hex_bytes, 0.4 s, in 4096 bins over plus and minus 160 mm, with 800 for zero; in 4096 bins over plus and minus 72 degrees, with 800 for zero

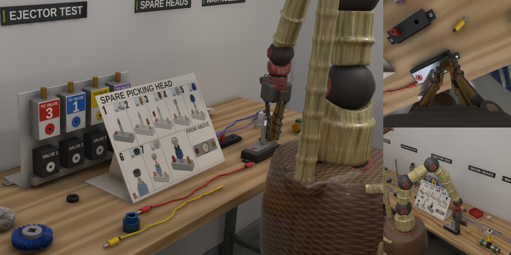R 308 627 1776, 0 100 1, 89 -1 45, 13. Base. Camera 692, 2 33 94, 100 -6 0

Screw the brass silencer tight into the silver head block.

8037FF8048078045A5CF8800800800
